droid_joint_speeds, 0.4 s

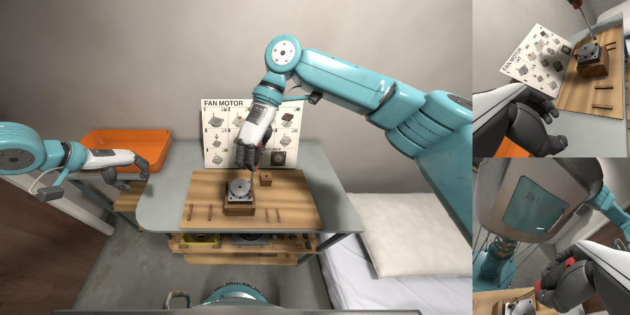R joints 95 21 -78 85 125 -93 -70, 400 -42 283, -4 -3 -100, -77 64 2, 18, tips 15 29 124, 24 61 125, 6 62 123. L joints 119 86 -118 130 85 -48 5, 398 287 202, -1 -1 -100, -76 65 0, 31, tips 15 -24 124, 24 -70 125, 6 -70 125. Torso joints 320. Base. Head 0 47. Camera 143 0 575, 68 0 -73, 0 -100 0

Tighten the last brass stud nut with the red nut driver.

[-0.05, 0.10, 0.01, 0.18, -0.08, 0.12, 0.00, 0.98, 0.000, 0.000, 0.000, 0.000, 0.000, 0.000, 0.000, 0.000, 0.000, 0.00, 0.00, 0.00, 0.00, 0.00, 0.00, -0.01, 0.68, 0.000, 0.000, 0.000, 0.000, 0.000, 0.000, 0.000, 0.000, 0.000, 0.000, 0.000, 0.000, 0.000, 0.00, 0.00]
